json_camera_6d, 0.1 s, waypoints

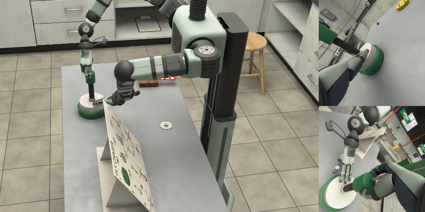R -323 -145 1925, -4 80 61, 3 61 -79, 37, tips 13 12 104, 20 63 105, 6 61 105, -8 36 47. L -231 27 1982, -10 76 64, 81 44 -40, 25, tips 47 -87 62, 23 -120 82, 4 -129 86, -15 -122 82. Base. Camera 1292, 4 -79 -61
{"right": {"position": [-0.323, -0.145, 1.925], "rotation": [0.999, 0.009, 0.048, 0.032, 0.606, -0.795], "gripper": 0.037, "thumb": [0.013, 0.012, 0.104], "index": [0.020, 0.063, 0.105], "middle": [0.006, 0.061, 0.105], "ring": [-0.008, 0.036, 0.047]}, "left": {"position": [-0.231, 0.027, 1.982], "rotation": [0.582, -0.476, 0.659, 0.807, 0.436, -0.398], "gripper": 0.025, "thumb": [0.047, -0.087, 0.062], "index": [0.023, -0.120, 0.082], "middle": [0.004, -0.129, 0.086], "ring": [-0.015, -0.122, 0.082]}, "base": [0.000, 0.000, 0.000]}

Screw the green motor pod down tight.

{"right": {"position": [-0.324, -0.147, 1.931], "rotation": [0.801, 0.385, -0.458, -0.597, 0.477, -0.644], "gripper": 0.022, "thumb": [0.014, 0.022, 0.103], "index": [0.020, 0.056, 0.104], "middle": [0.006, 0.056, 0.104], "ring": [-0.008, 0.035, 0.048]}, "left": {"position": [-0.227, 0.039, 1.986], "rotation": [0.584, -0.478, 0.656, 0.811, 0.384, -0.442], "gripper": 0.010, "thumb": [0.048, -0.087, 0.062], "index": [0.023, -0.120, 0.082], "middle": [0.002, -0.104, 0.105], "ring": [-0.015, -0.121, 0.082]}, "base": [0.001, 0.000, -0.001]}
